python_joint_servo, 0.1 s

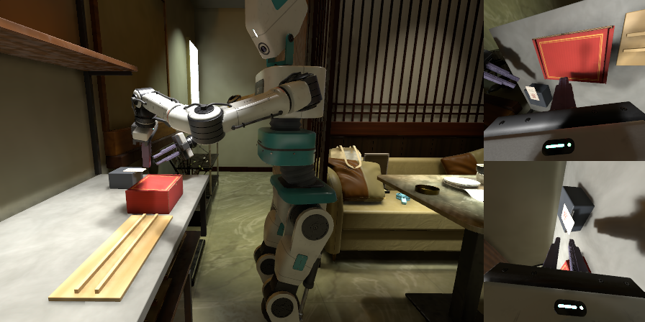R joints 81 66 -117 105 -57 -15 58, 587 -226 121, 78 50 -37, -40 -5 -92, 22. L joints 71 23 -63 80 77 -81 47, 566 32 160, 14 -39 -91, 9 92 -38, 0. Torso joints 388. Base. Camera 303 1023 373, -9 -97 -21, -100 9 1
right.servo_j([1.419, 1.144, -2.039, 1.830, -0.991, -0.259, 1.006])
right.gripper.move(0.022)
left.servo_j([1.239, 0.403, -1.107, 1.400, 1.349, -1.422, 0.822])
left.gripper.move(0.000)
torso.move(0.388)
base.move(0.000, 0.000, 0.000)

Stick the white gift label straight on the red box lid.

right.servo_j([1.310, 1.150, -1.909, 1.751, -1.389, -0.183, 1.296])
left.servo_j([1.242, 0.400, -1.109, 1.399, 1.346, -1.426, 0.830])
left.gripper.move(0.001)
